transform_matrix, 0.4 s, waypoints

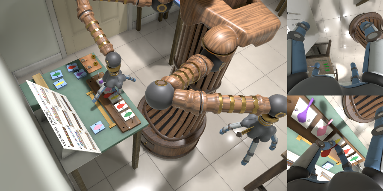R 486 -39 81, 1 0 -100, -12 99 0, 3, tips 0 -11 179, 139 0 163, 0 11 179, -140 0 163. L 148 627 345, 0 0 -100, 68 -74 0, 195, tips 0 110 179, 110 0 179, 0 -110 179, -110 0 179. Camera 831 803 1383, -31 -47 -83, -88 48 6
right matrix: -0.993 -0.116 0.005 0.486 -0.116 0.993 -0.003 -0.039 -0.005 -0.004 -1.000 0.081; gripper: 0.003; thumb: 0.000 -0.011 0.179; index: 0.139 0.000 0.163; middle: 0.000 0.011 0.179; ring: -0.140 0.000 0.163
left matrix: 0.735 0.678 -0.001 0.148 0.678 -0.735 0.001 0.627 0.000 -0.001 -1.000 0.345; gripper: 0.195; thumb: 0.000 0.110 0.179; index: 0.110 0.000 0.179; middle: 0.000 -0.110 0.179; ring: -0.110 0.000 0.179

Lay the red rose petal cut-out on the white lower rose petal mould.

right matrix: -0.993 -0.121 -0.005 0.440 -0.121 0.993 0.000 0.036 0.005 0.001 -1.000 0.066; gripper: 0.000; thumb: 0.000 -0.010 0.178; index: 0.140 0.000 0.163; middle: 0.000 0.008 0.178; ring: -0.140 0.000 0.162
left matrix: 0.735 0.678 0.000 0.148 0.678 -0.735 0.000 0.627 0.000 0.000 -1.000 0.345
